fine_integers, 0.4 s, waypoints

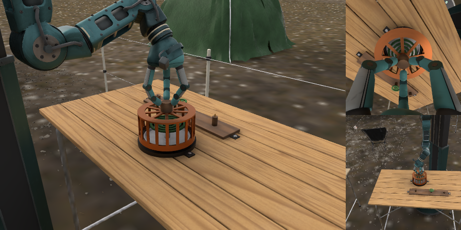R 309 185 134, 0 0 -100, -93 36 0, 31, tips 0 -24 151, 20 12 152, -21 12 152. Base. Camera 453 -519 411, -16 90 -41, 98 17 0
30919,18538,13429,-17814,25851,40,3123,0,-2407,15141,2036,1176,15169,-2093,1208,15202,0,0,0

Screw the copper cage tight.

30910,18542,14563,-18108,25641,47,3689,0,-2656,15193,2395,1359,15219,-2250,1312,15208,-33,0,3
